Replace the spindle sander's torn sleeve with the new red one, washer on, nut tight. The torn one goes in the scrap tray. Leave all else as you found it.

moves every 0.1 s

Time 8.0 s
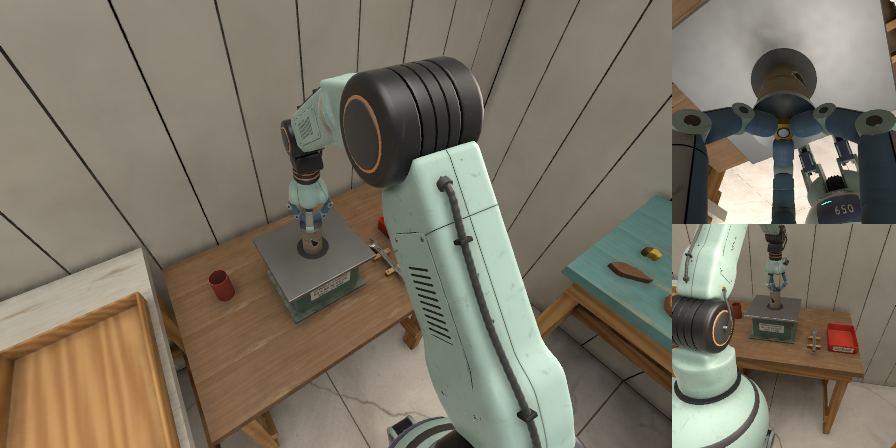C547 R484642384500600500594500465012t500486632i512507632m488506632e518537316

R499499500500451501500
R499499500500449501500
R500499500500449500500
R500499500500449500500
R500499500500449500500
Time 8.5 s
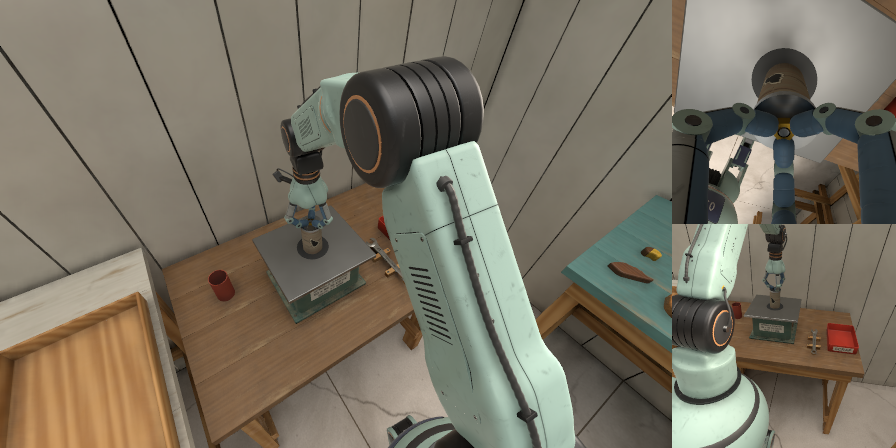C547 R484642384500600500582501557012t500486632i512507632m488507632e518537316

R500499500500449500500
R499499500500448501500
R499499500500449501500
R500499500501449500500
R500499499501449500500
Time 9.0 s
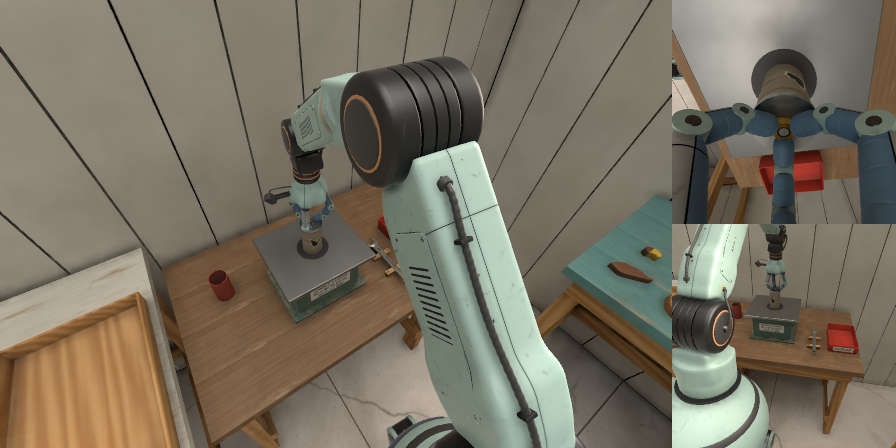C547 R484642384499600500499500600012t500486632i512507632m488506632e518537316

R500499499500448500500
R500499499500448500500
R500500499500448500500
R500499499500449500500
R500499499500449500500
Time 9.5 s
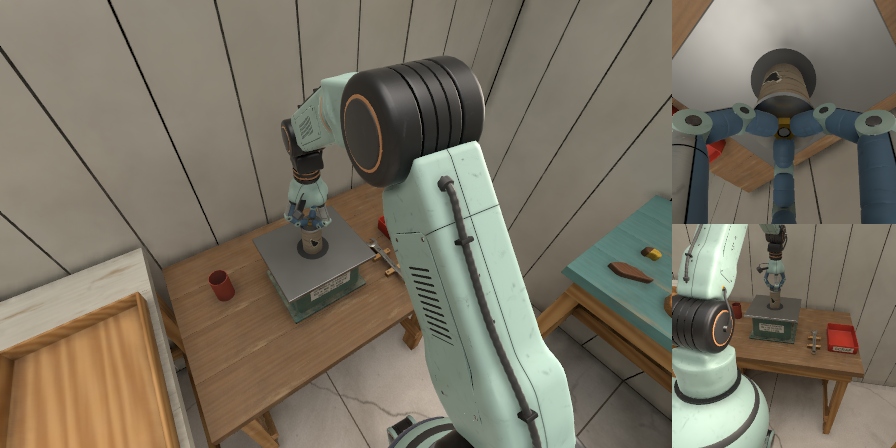C547 R484642384499600500416499555012t500486632i512507632m488507632e518537316

R500500499500449500500
R500499499500449500500
R500499499500448500500i488491490m514492489
R500500499500448500500
R500500499500448500500
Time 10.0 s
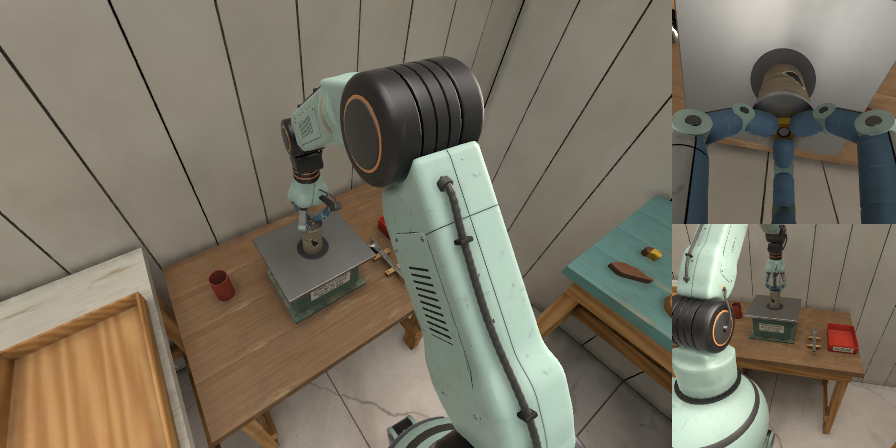C547 R483642384499600500408499461012t500486632i512507632m488506632e518537316

R500499500501449500500
R500499500501449500500
R500499500500449500500
R501500500500449500500
R501500500500448500500
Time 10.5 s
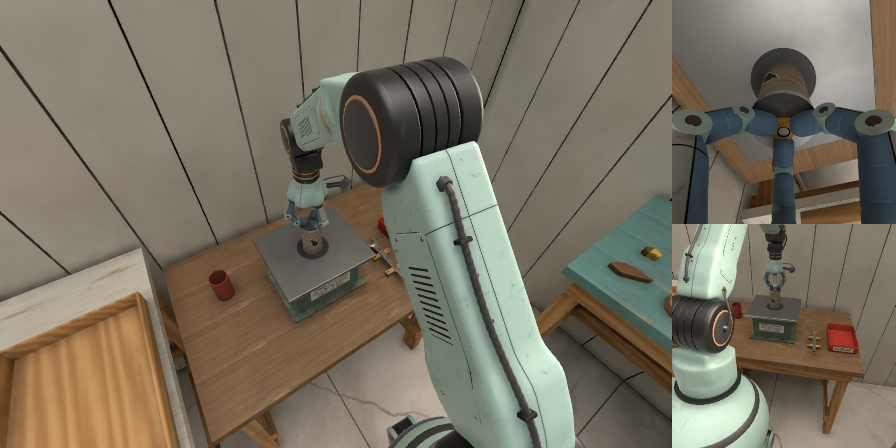C547 R483642384500600500481500402012t500486632i512507632m488506632e518537316

R500499500500452500500
R500500500500470501500
hold
R500500500500499500500
hold
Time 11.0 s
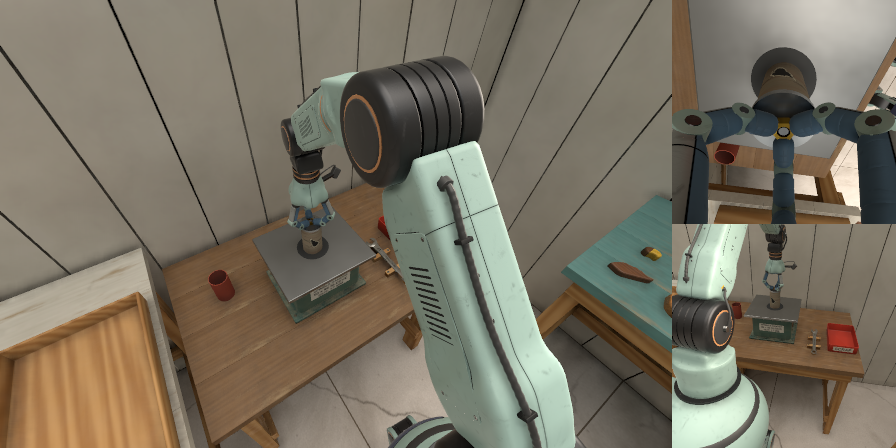C547 R484642384499600500527500404012t500486632i512507632m488506632e518537316

Rt500506496i491493493m511494492
R500500500500502500500t500502499i497498498m504498498
R500500500500505500500t500499500i501500500m499500500
R500500500500512500500t500497500i503502500m497502500
R500500500500522500500t500495500i504503500m496502500
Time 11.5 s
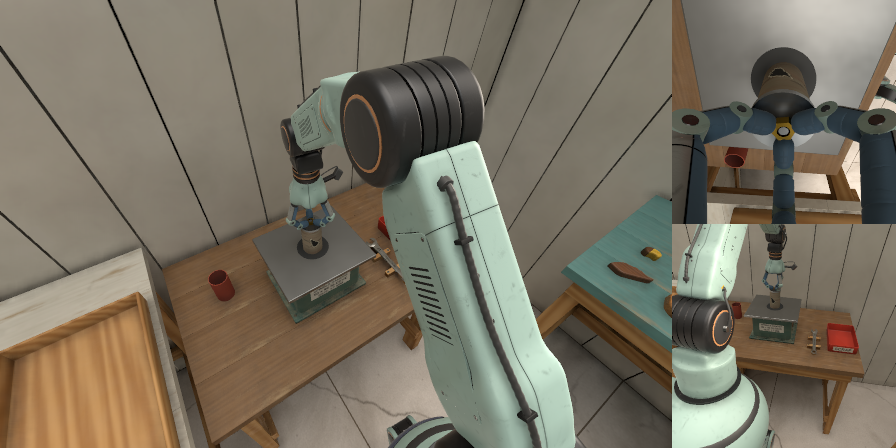C547 R483642383499600500513500401016t500483633i514508632m487508633e518537316

R500500500500537500500t500492501i506504500m492505500
R500500500500549500500t500494500m494504500
R500500500500553500500t500497500
R500500500499554500500m499501500
R500500500499555500500t500501500
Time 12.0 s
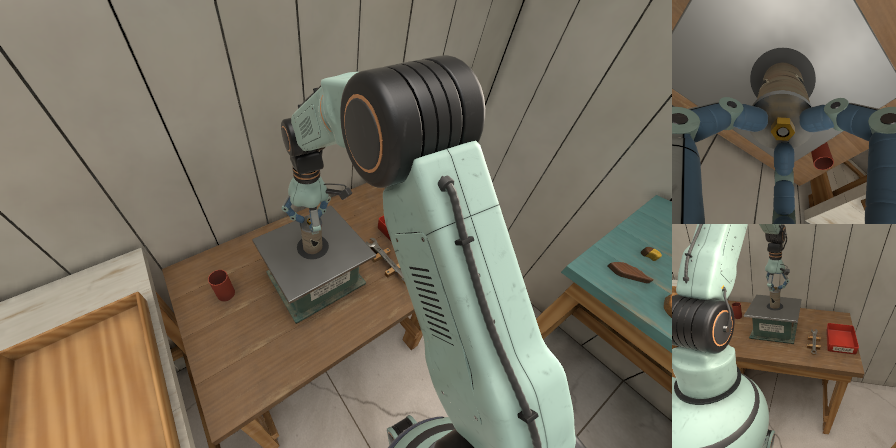C547 R483642384499600500428499431030t500477633i520511632m480512633e518537316

R500500500500555499500
R500500500500555499500
R500500500500555500500
R500500500500555500500
R500500500499554500500
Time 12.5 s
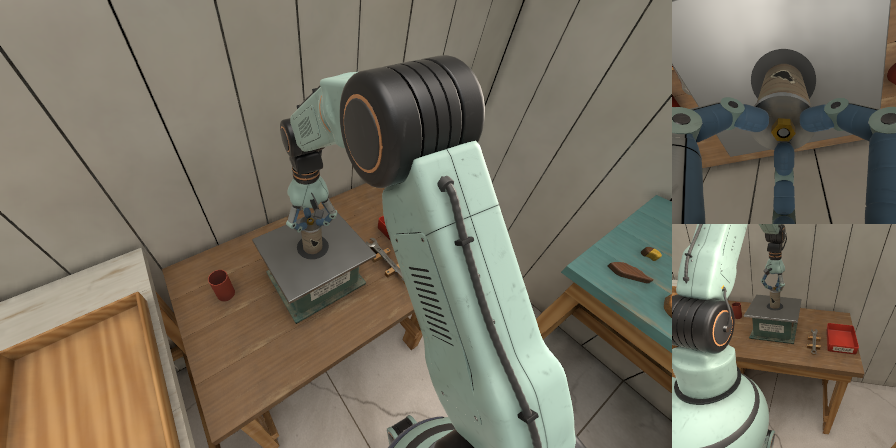C547 R483642383500600500404500528029t500478633i520511632m480512633e518537315

R500500500499555500500
R500500501500555500500
R500500500500555500500
R500500500500555500500
R500500500500554500500
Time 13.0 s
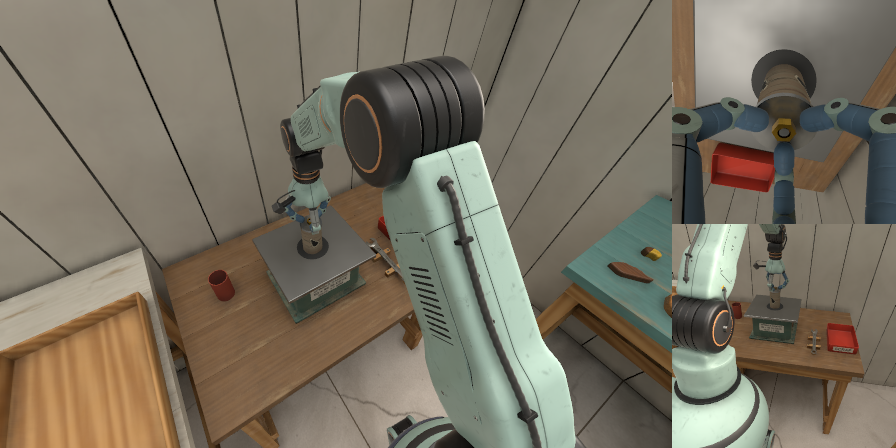C547 R483642384499600500477500597029t500478633i520511632m480512633e518537316

R500500500500555500500
R500500500500554500500
R500500500500555500500
R500500500499555500500
R500500500499555500500
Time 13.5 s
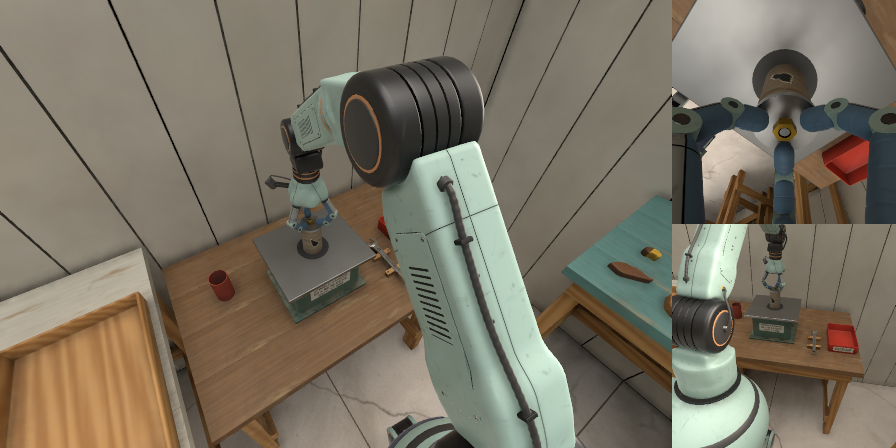C547 R483642384499600499572501569029t500478633i520511632m480512633e518537316

R500500500500554500500
R500500500500555500500
R500500500500555500500
R500500500500550499500
R500500500500531499500
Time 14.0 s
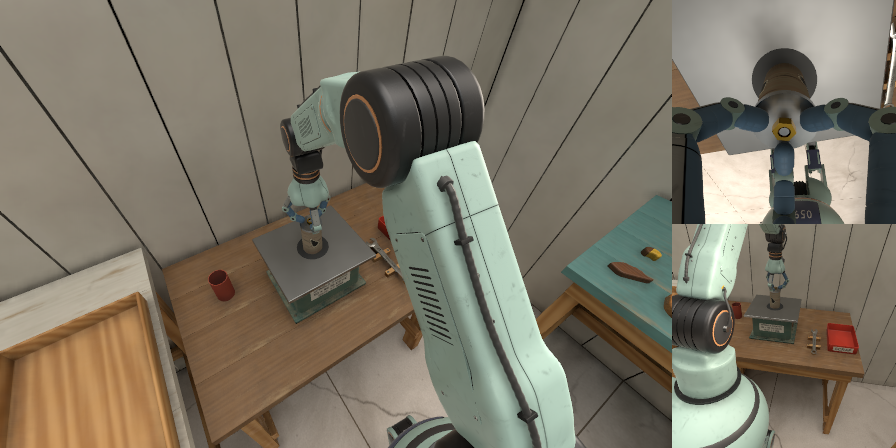C547 R483642384500600500598500479029t500478633i520511632m480512633e518537316

R500500500500511500500
hold
hold
Rt500505500i496498500m504497500
hold
R500501500i496498500m504497500
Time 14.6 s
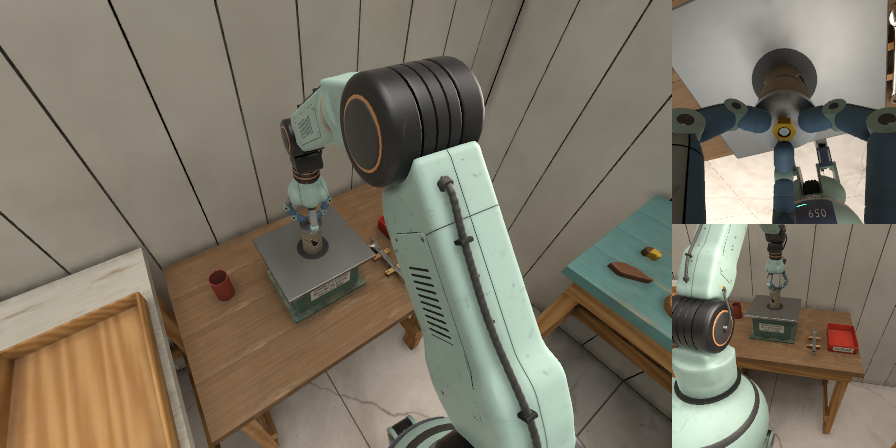C547 R484642384499600500597500475023t500481633i518510633m483510633e518537316

Rt500504500i496497500m505498500
Rt500504500i496497500m505498500
Ri496497500m505498500
Rt500499500i496498500m505497500
Rt500501498i498499498m502498498
Rt500503497i495498496m504497496
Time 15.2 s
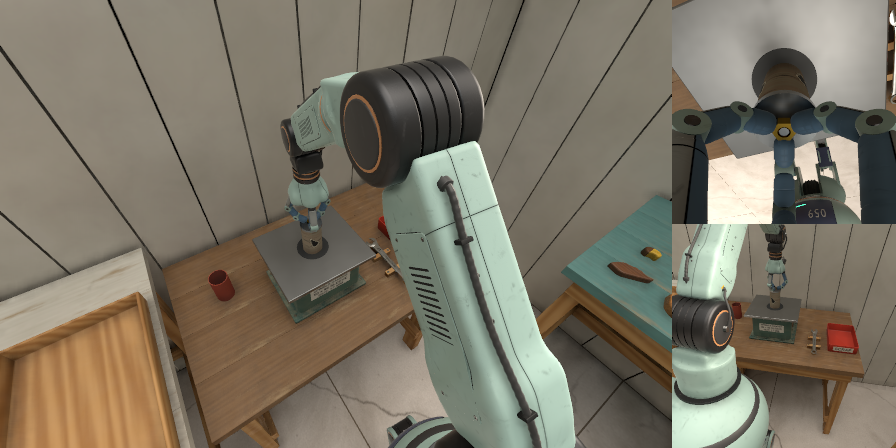C547 R484642384499600500597500475014t500484633i513507633m488507634e518537316

Rt500506496i493496494m507496494
R500500500500496500500
R500499500500477500500
R500499500500458500500t500504498
R500499500500450500500i494496496
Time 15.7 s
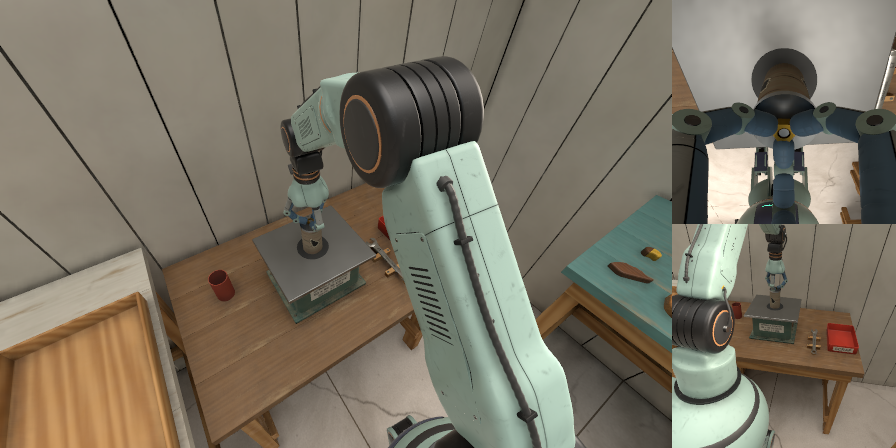C547 R484642384500600500600500508012t500486632i513507632m488507632e518537316

R500499500500448500500
R500499500500446501500
R500499500500447501500
R500499500500447500500
R500499500501447500500
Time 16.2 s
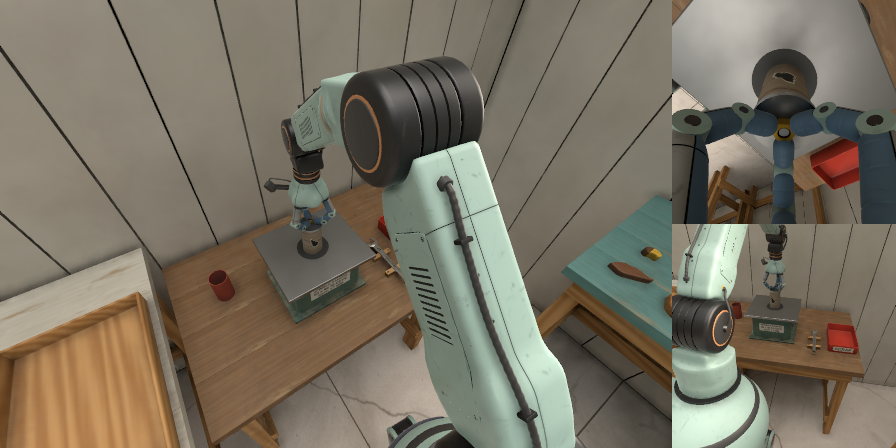C547 R484642384500600500546501589012t500486632i513507632m488507632e518537316

R500499500501447500500
R500499500500447500500
R500499500500447500500
R500499500500447500500
R500499499500447500500
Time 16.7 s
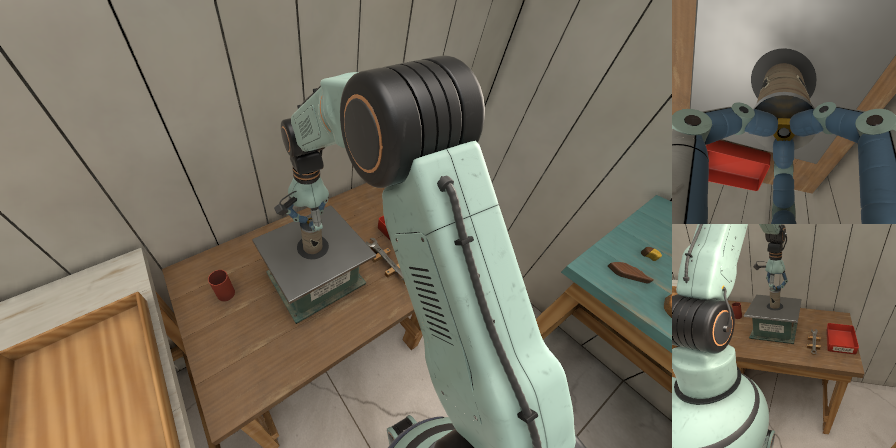C547 R484642384500600500450500587012t500486632i513507632m488507632e518537316

R500499499500447500500
R500499500500447500500
R500499500500448500500
R500499499500447500500
R500499499500447500500
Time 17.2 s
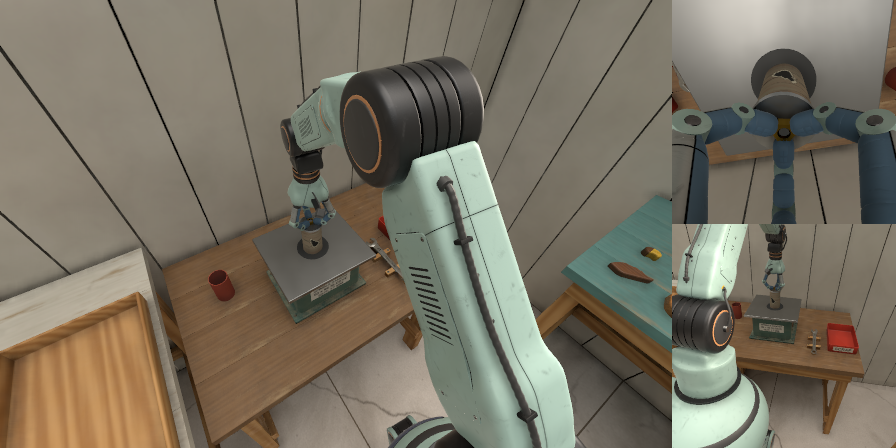C547 R484642384500600500401500514012t500486632i513507632m488507632e518537316

R500499500500447500500
R500499500500448501500
R500499500500448501500
R500499500501447500500
R500499500501447500500
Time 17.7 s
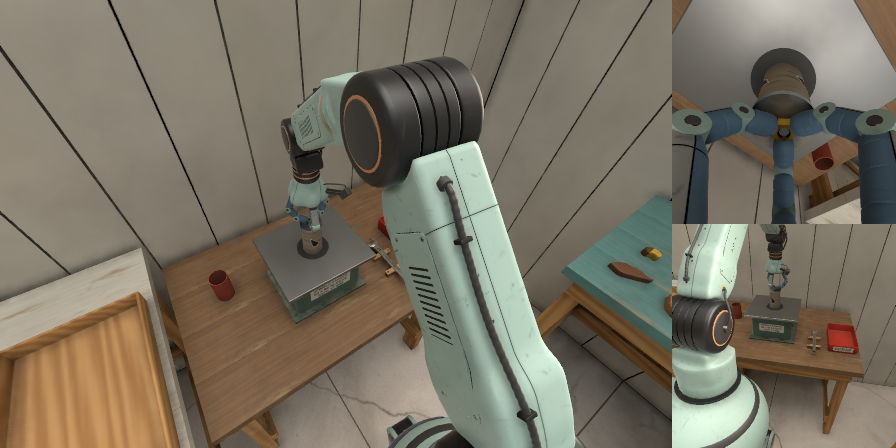C547 R483642384499600500443500418012t500486632i513507632m488507632e518537316

R500499500500447500500
R500499500500447500500
R500499500500451500500
R500499500500470500500
R500499500500490500500
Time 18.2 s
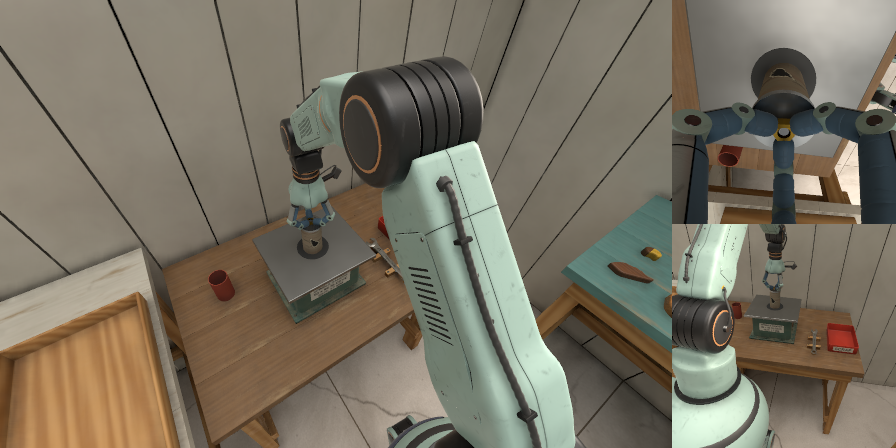C547 R483642384500600500526500403012t500486632i513507632m488507632e518537316

hold
hold
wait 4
R500498500500501500500t500502499i497497498m504498498
R500498500500504500500t500500499i499500500m501500500
R500499500500512500500t500498500i502501500m498501500
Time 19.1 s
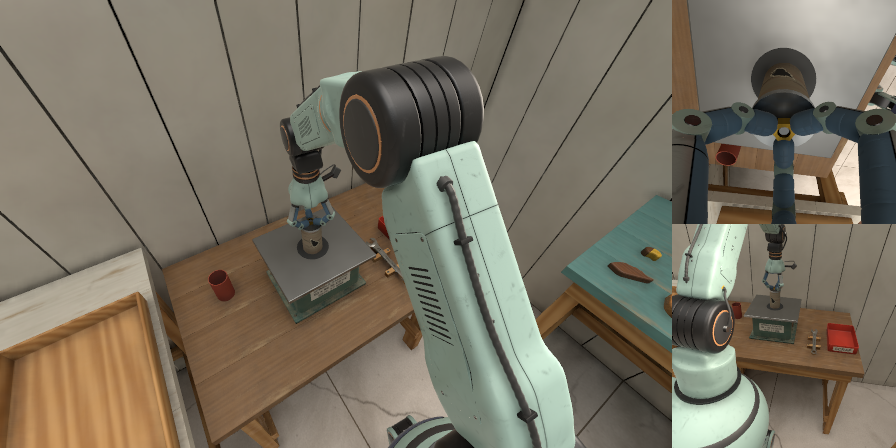C547 R484641384500600500524500403013t500485632i513507633m488507633e518537316

R500499500500523500500t500496499i503502499m496502499
R500500500500537500500t500493500i506504499m493504499
R500500500500548500500i506504500
R500500500500553500500i504503501
R500500500500555500500
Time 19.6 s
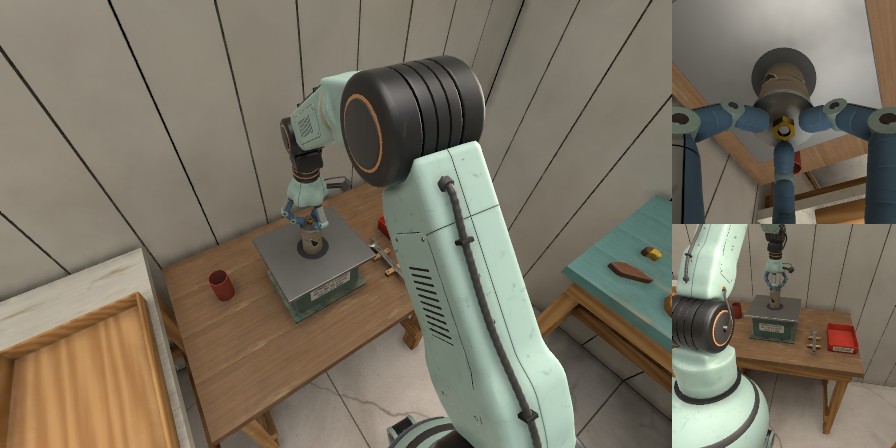C547 R483641384499600500453500412028t500478632i519511632m481511632e518537315

R500500499500555500500
R500500499499554500500
R500500500499555500500
R500500501500555500500
R500500500500554500500
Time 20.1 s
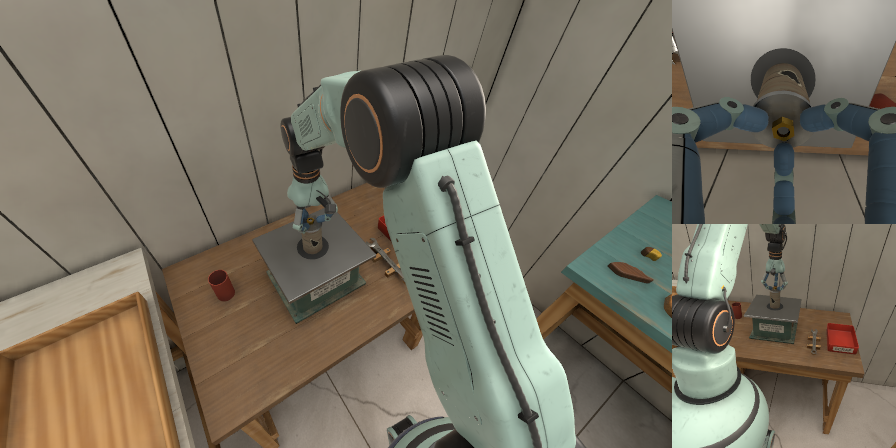C547 R483641384499600500400499497030t500477632i520512633m480511632e518537315

R500500500499555500500
R500500500499555500500
R500500500500555499500
R500500500500555499500
R500500500500555500500
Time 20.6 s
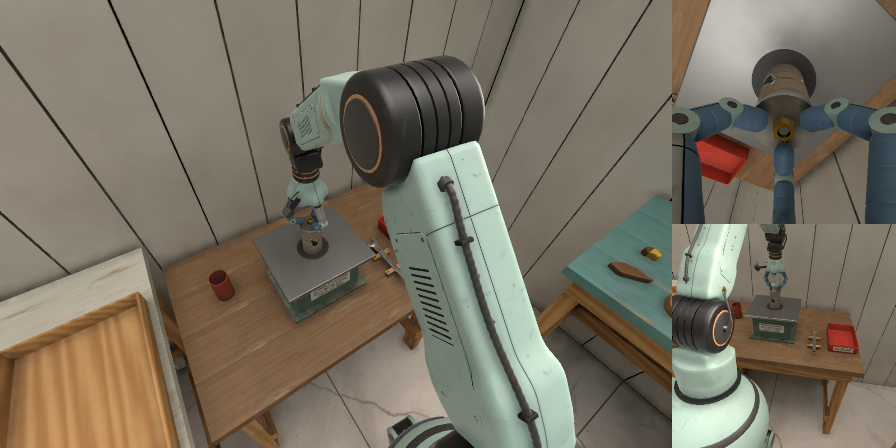C547 R483641384500600500439500579030t500477632i520512633m480511632e518537315

R500500500500555500500
R500500500500555500500
R500500500500554500500
R501500500500554500500
R500500500500554500500
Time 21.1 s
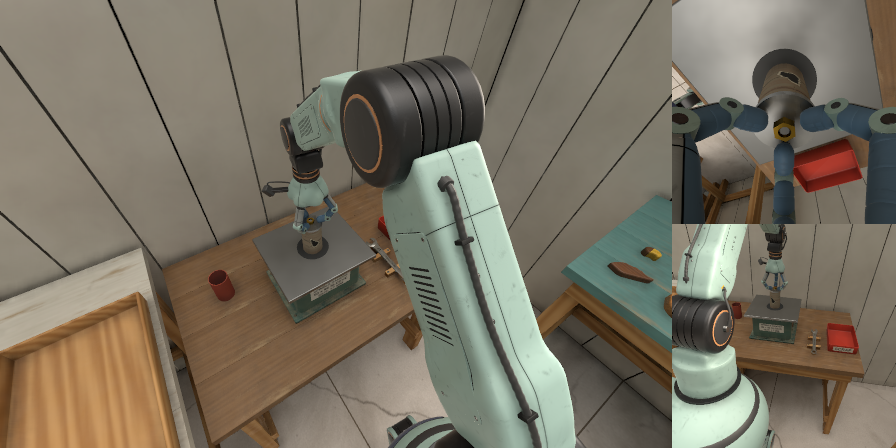C547 R484641384500600500547500588030t500477632i520512633m480511632e518537315

R500500500500555500500
R500500500500555500500
R500500500500555500500
R500500500500555500500
R500500500500551500500
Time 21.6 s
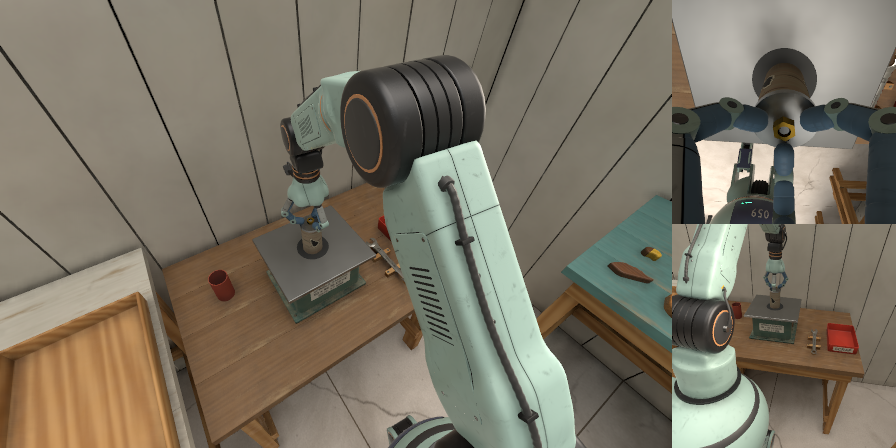C547 R484641384499600500600501504030t500477632i520512633m480511632e518537315

R500500500500532500500
R500500500500511500500
hold
hold
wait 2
R500501500
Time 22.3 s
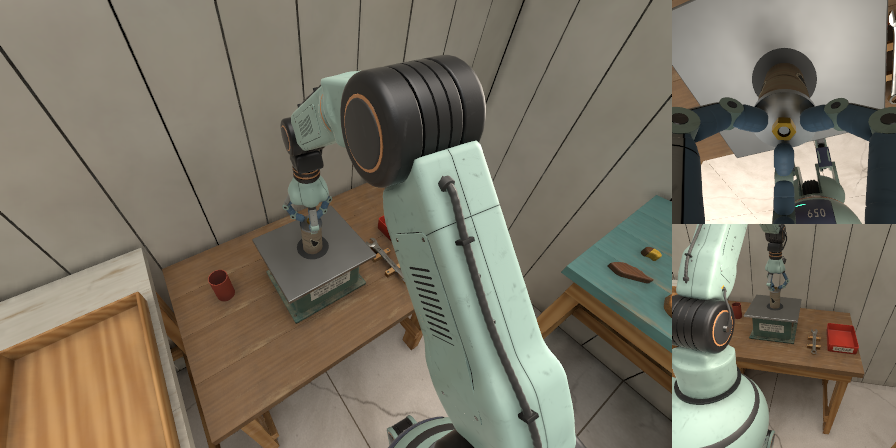C547 R484641384499600500597501475030t500477632i520512633m480511632e518537315

hold
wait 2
Rt500506500i496497500m504498500
R500501500
Ri495497499m504498500
Rt500503500i495497499m504498500
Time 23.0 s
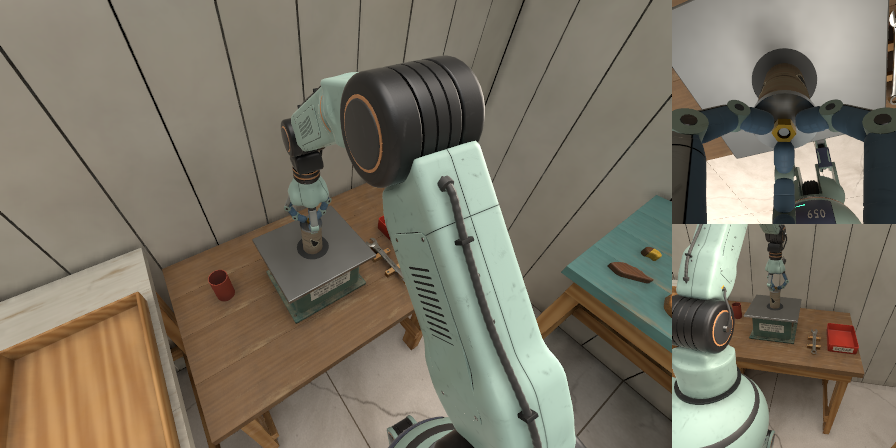C547 R484642384499600500597501476021t500483632i516509633m483510632e518537316

Rt500503500i495498500m504498500
Ri496498500m504497500
Rt500501500i501500500m504497500
Rt500499500i499499500m500499500
Rt500501499i496498498m502499498
Rt500504497i493497496m504498496
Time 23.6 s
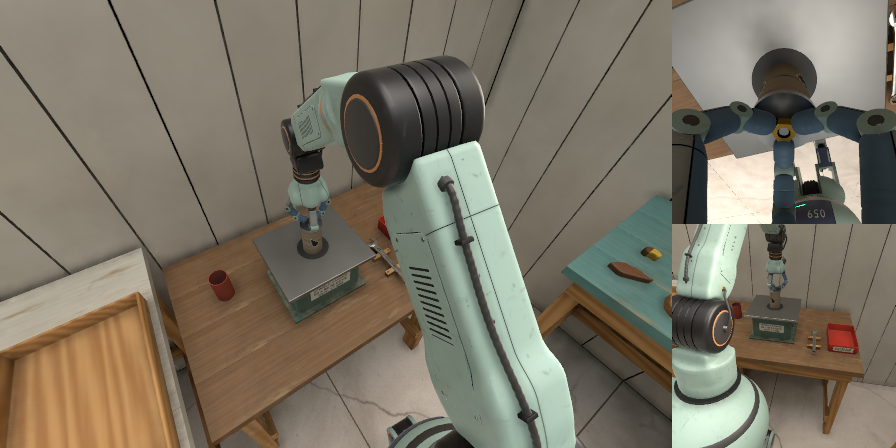C547 R484642384499600500597501476015t500484633i513507633m487507633e518537316

R500500500500488500500i494497496
R500500500500467500500t500504498m505498497
R500500499500452500500
R500499499500448500500i495496497
R500499500500448500500i494496496m505497497
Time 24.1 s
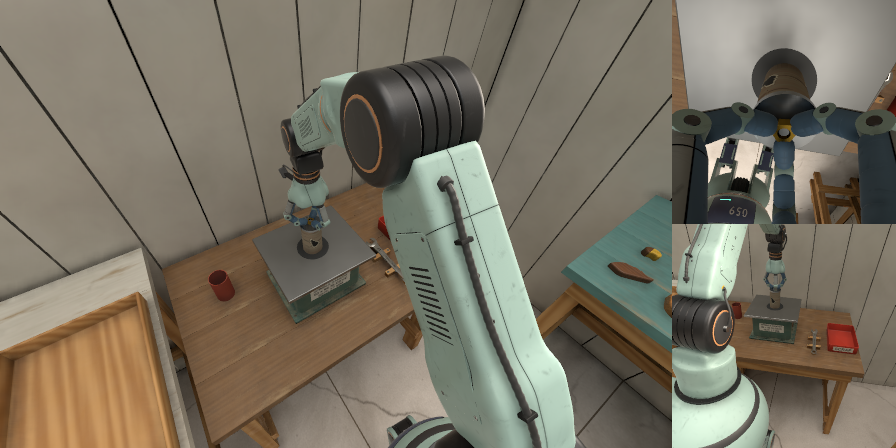C547 R484642384500600500593500537013t500485632i512507632m488507632e518537315

R500500500500447500500t500504498i493495496m506497497
R500500499500447500500i493495495m506496496
R500499499500447501500
R500499499500448501500
R500500499500447500500
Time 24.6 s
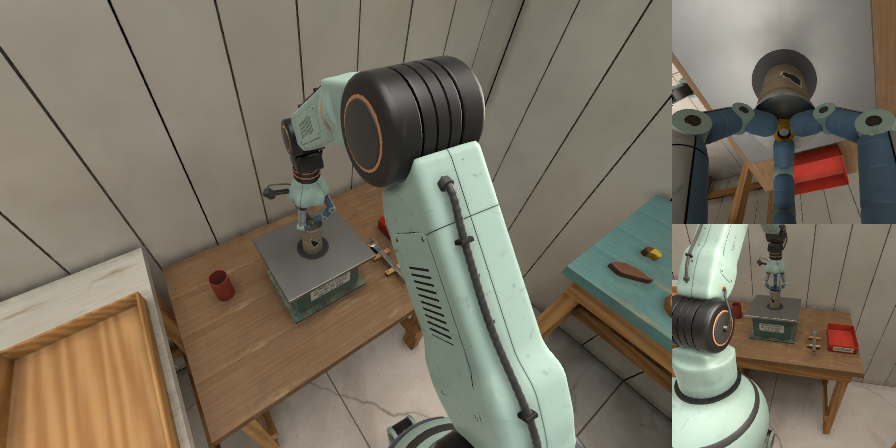C547 R484642383499600500518500598012t500486632i512507632m488507632e518537315

R500500499500447500500
R500499500500447500500
R500499500501447500500
R500500499501447500500
R500500499500447500500
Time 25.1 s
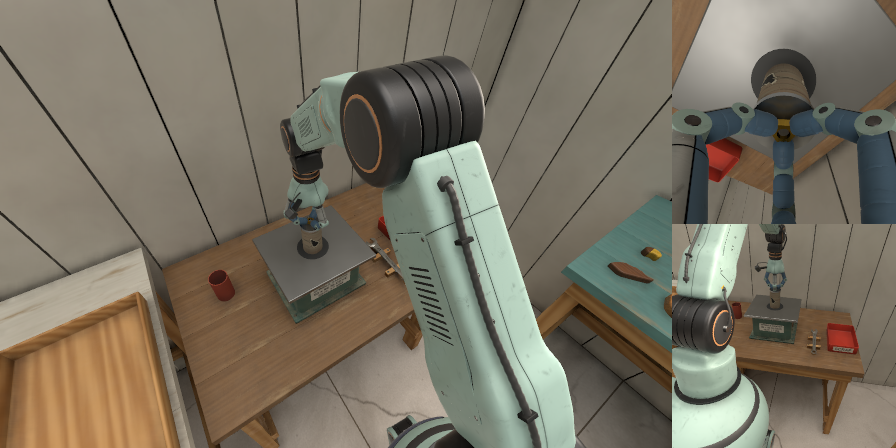C547 R484642384500600500427500568012t500486632i512507632m487507632e518537315

R500499500500447500500
R501499500500447500500
R501499499500448500500m507498496
R500500500500447500500
R500500500500447500500
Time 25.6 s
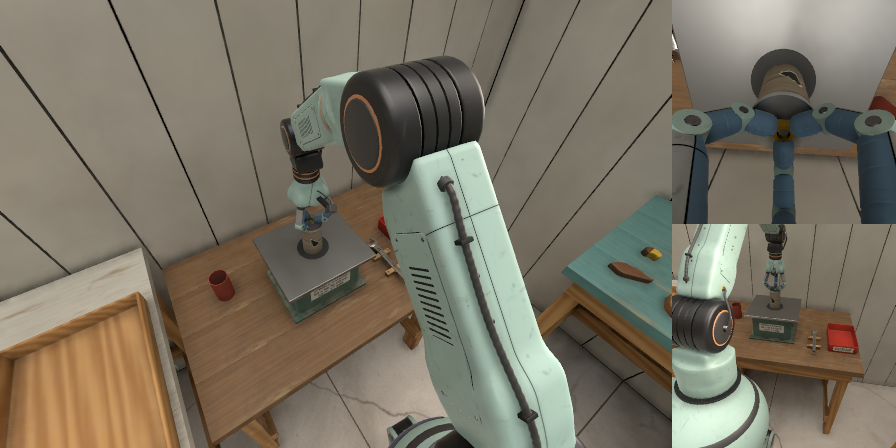C547 R484642384500600500403500475012t500485632i512507632m488507632e518537316

R500499500500447501500
R500499500500447501500
R500500500501447500500
R500500500501448500500
R500499500500448500500
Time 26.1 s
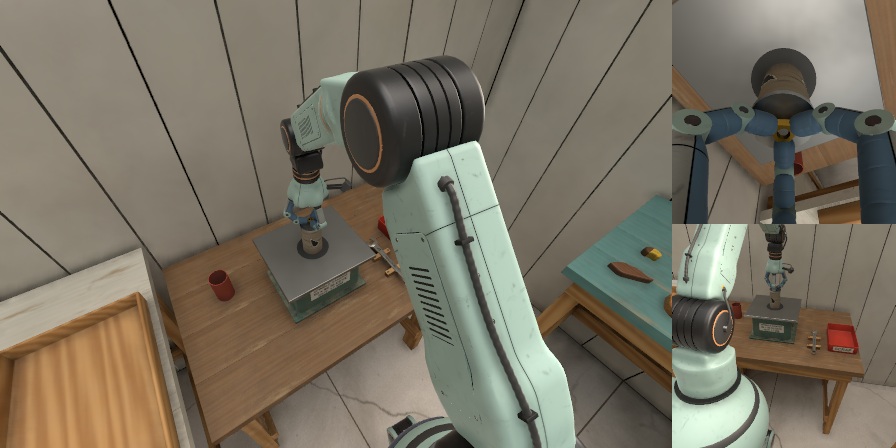C547 R484642384499600500461500408012t500485632i512507632m488507632e518537316

R500499500500447500500
R500500500500459500500
R500500500500481500500
Ri495496497m506498497
Rt500503498i496496497m504498497
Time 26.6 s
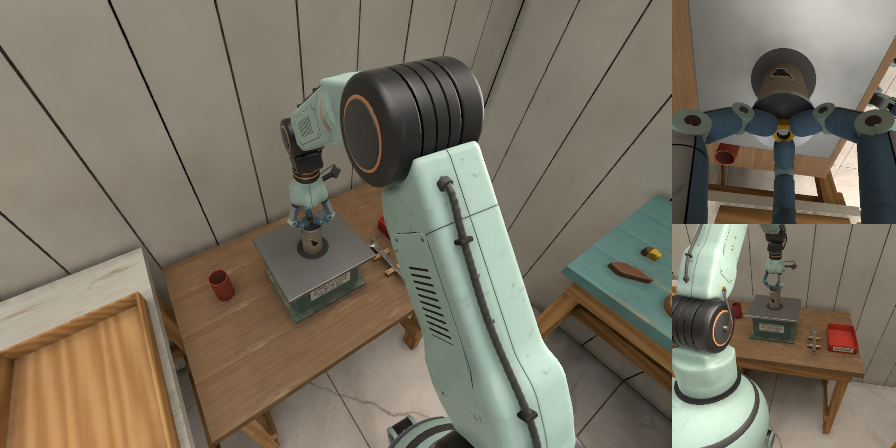C547 R484642384500600500527500404012t500485632i512507632m488507632e518537316

hold
Rt500501499i498498499m502499499
R500500500500502500500t500501500i499500500m501500500
R500500500500509500500t500498500i501501500m498501500
R500500500500517500500t500496500i503502500m496502500
R500500500500529500500t500492500i507504499m494503499
